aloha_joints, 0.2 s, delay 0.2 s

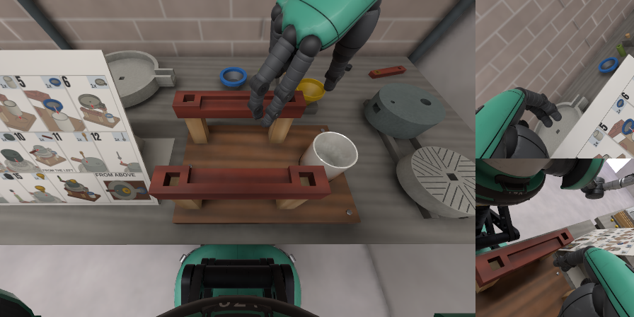R joints 96 43 -48 114 122 -98 -41, 396 -83 234, 2 -1 -100, -50 87 -2, 96, tips 15 -12 123, 24 104 125, 6 106 126, -10 41 66, -22 39 59. L joints 24 67 49 121 96 -96 -1, 433 380 298, 23 -10 -97, -88 41 -26, 50, tips 15 -14 124, 24 -79 126, 6 -79 126, -10 -40 66, -21 -39 59. Torso joints 100. Base. Head 0 42. Camera 221 0 384, 48 0 -88, 0 -100 0
[0.419, 1.161, 0.863, 2.112, 1.670, -1.672, -0.016, 0.52, 0.015, -0.014, 0.124, 0.024, -0.079, 0.126, 0.006, -0.079, 0.126, -0.010, -0.040, 0.066, -0.021, -0.039, 0.059, 1.682, 0.751, -0.829, 1.986, 2.129, -1.718, -0.718, 1.00, 0.015, -0.012, 0.123, 0.024, 0.104, 0.125, 0.006, 0.106, 0.126, -0.010, 0.041, 0.066, -0.022, 0.039, 0.059, 0.100, 0.000, 0.000, 0.000, -0.001, 0.734]

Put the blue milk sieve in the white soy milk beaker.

[0.419, 1.161, 0.863, 2.112, 1.670, -1.672, -0.017, 0.52, 0.015, -0.014, 0.125, 0.024, -0.079, 0.126, 0.006, -0.079, 0.126, -0.010, -0.040, 0.066, -0.021, -0.039, 0.059, 1.744, 0.680, -0.865, 1.838, 2.025, -1.690, -0.633, 1.00, 0.015, -0.013, 0.123, 0.024, 0.106, 0.125, 0.006, 0.107, 0.125, -0.010, 0.041, 0.065, -0.021, 0.039, 0.058, 0.100, 0.000, 0.000, 0.000, 0.002, 0.734]
